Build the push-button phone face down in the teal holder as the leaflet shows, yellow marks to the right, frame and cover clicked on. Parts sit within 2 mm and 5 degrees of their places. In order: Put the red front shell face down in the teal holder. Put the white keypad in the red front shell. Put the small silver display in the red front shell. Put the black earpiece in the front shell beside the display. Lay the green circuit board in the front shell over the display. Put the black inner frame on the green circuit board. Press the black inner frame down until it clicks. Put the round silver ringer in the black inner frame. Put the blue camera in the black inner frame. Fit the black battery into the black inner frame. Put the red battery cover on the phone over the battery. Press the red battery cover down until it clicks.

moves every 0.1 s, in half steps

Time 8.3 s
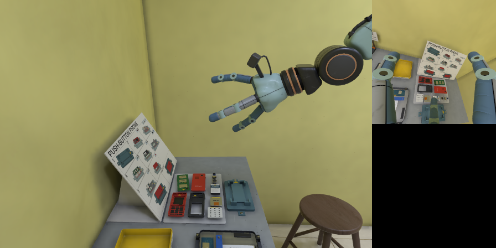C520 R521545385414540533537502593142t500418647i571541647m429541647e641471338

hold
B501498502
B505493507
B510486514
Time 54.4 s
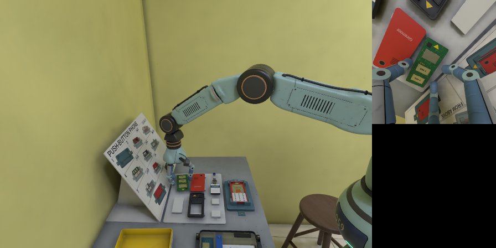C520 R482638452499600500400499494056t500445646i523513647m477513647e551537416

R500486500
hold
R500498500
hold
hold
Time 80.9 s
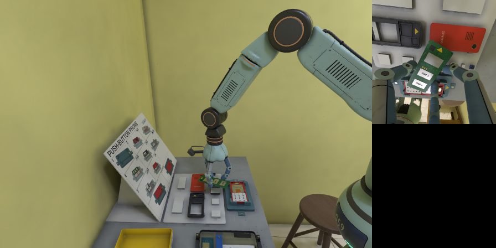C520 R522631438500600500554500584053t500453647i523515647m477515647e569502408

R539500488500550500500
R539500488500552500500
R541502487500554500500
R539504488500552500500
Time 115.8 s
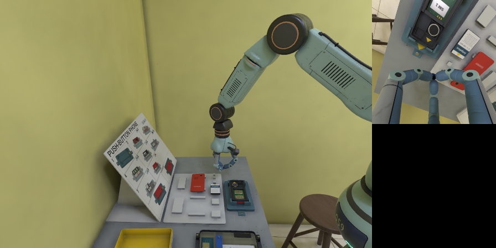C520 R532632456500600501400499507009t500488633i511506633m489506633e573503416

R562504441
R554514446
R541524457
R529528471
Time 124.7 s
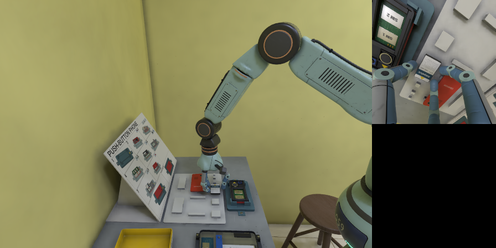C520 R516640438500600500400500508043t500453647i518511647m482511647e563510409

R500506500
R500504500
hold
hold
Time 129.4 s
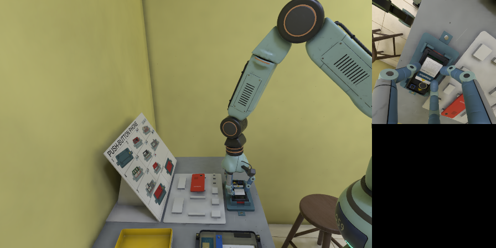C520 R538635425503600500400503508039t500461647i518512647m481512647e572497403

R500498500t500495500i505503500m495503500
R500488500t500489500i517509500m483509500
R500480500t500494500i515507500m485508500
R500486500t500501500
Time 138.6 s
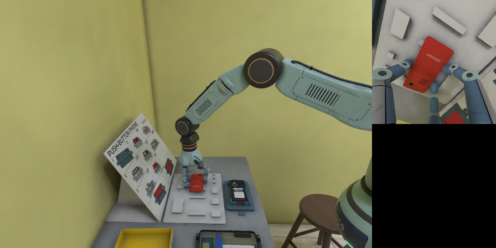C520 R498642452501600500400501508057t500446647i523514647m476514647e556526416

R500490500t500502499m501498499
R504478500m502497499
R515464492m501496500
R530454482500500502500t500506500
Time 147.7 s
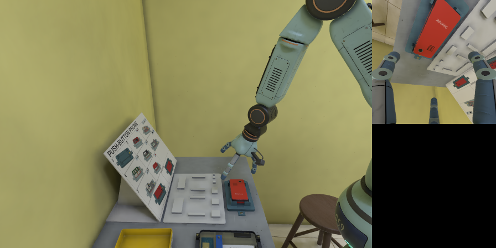C520 R538619443466589531407464503142t500418647i571541646m429541647e587485399

R473458529525500527500
R475454527523500526500
R477454525523500524500
R480460520521500522500
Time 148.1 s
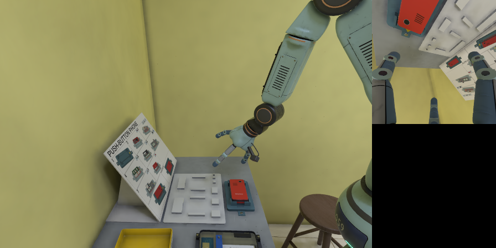C520 R532608449451574546415448495142t500418647i571541646m429541647e590483397

R486466516516500518500
R491476509509500511500
R495486507507500507500
hold
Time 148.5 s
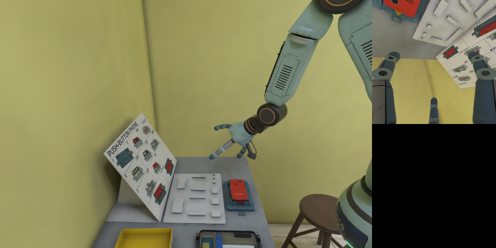C520 R531603451446567551419441491142t500418647i571541646m429541647e591482396

R500498500
hold
hold
R500502500
hold
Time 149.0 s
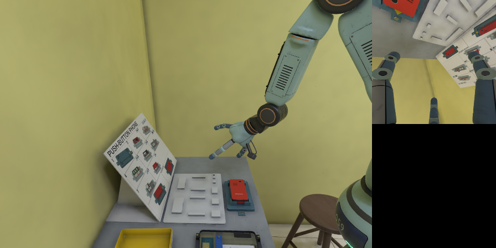C520 R531603451446567551420441491142t500418647i571541646m429541647e591482396

hold
hold
hold
hold
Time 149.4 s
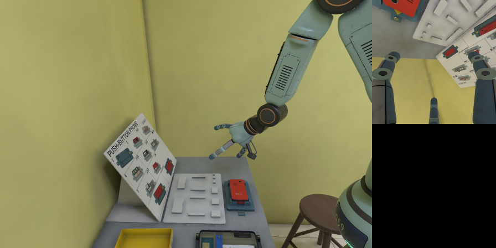C520 R531603451446567551420441491142t500418647i571541646m429541647e591482396

hold
hold
hold
hold
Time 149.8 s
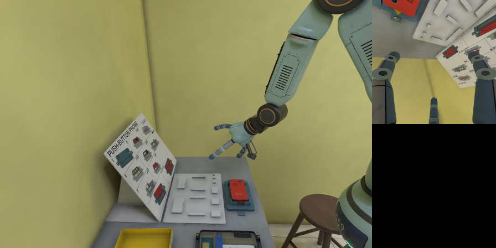C520 R531603451446567551420441491142t500418647i571541646m429541647e591482396

done
